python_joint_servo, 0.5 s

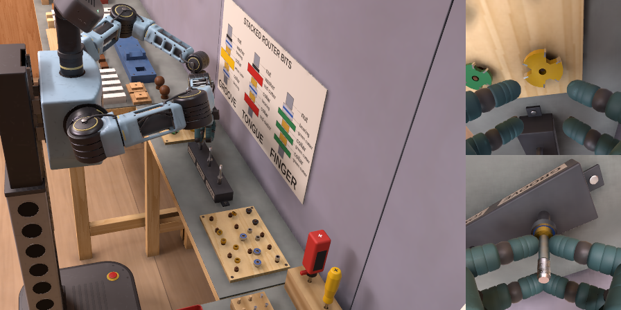R joints 100 -2 -108 77 95 -77 14, 475 64 70, 15 -8 -99, 44 90 -1, 5, tips 19 -10 109, 19 11 109, -19 6 108, -19 -6 108. L joints 110 52 -122 100 -72 67 33, 480 221 62, -2 -18 -98, 99 -13 0, 34, tips 19 26 110, 19 -25 109, -19 -25 109, -19 25 109. Torso joints 652. Base. Camera 6 -1347 1044, 31 76 -57, 94 -32 9
right.servo_j([1.753, -0.034, -1.884, 1.349, 1.660, -1.347, 0.239])
right.gripper.move(0.005)
right.move_thumb(0.019, -0.010, 0.109)
right.move_index(0.019, 0.011, 0.109)
right.move_middle(-0.019, 0.006, 0.108)
right.move_ring(-0.019, -0.006, 0.108)
left.servo_j([1.912, 0.909, -2.124, 1.750, -1.255, 1.162, 0.574])
left.gripper.move(0.034)
left.move_thumb(0.019, 0.026, 0.110)
left.move_index(0.019, -0.025, 0.109)
left.move_middle(-0.019, -0.025, 0.109)
left.move_ring(-0.019, 0.025, 0.109)
torso.move(0.652)
base.move(0.000, 0.000, 0.000)

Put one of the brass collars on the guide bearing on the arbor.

right.servo_j([1.758, -0.035, -1.879, 1.346, 1.663, -1.354, 0.235])
right.gripper.move(0.013)
right.move_thumb(0.019, -0.015, 0.109)
right.move_index(0.019, 0.016, 0.109)
right.move_middle(-0.019, 0.010, 0.108)
right.move_ring(-0.019, -0.011, 0.108)
left.servo_j([1.868, 0.872, -2.129, 1.735, -1.274, 1.116, 0.594])
